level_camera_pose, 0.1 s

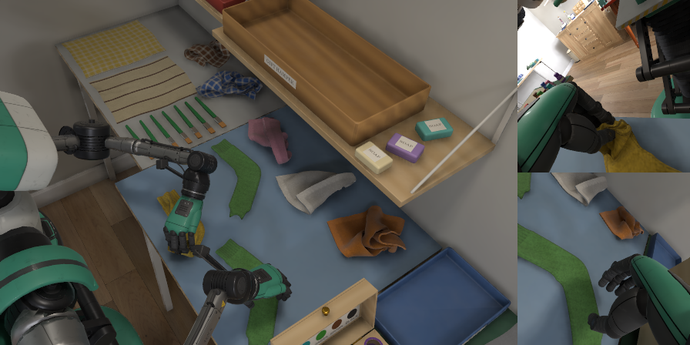R 15 1008 531, 0 100 0, 75 0 66, 42, tips 15 18 124, 21 75 125, 4 76 125, -13 76 122, -27 78 109. L -194 1047 685, -8 97 -21, 35 23 91, 0, tips 16 -36 125, 25 -52 126, 3 -49 126, -13 -47 122, -28 -49 110. Base. Camera 1092, 1 75 67, 100 -1 0
R504752383500600500575500566042t500500500i500500500m500500500r500500500l500500500 L451762421492597479535523591000t500500500i500500500m500500500r500500500l500500500 B500500500

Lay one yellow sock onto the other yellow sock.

R504752383500600500575500566043t500501500i500501500 L452761423489595471534531589000t502476490i495515494m501506496
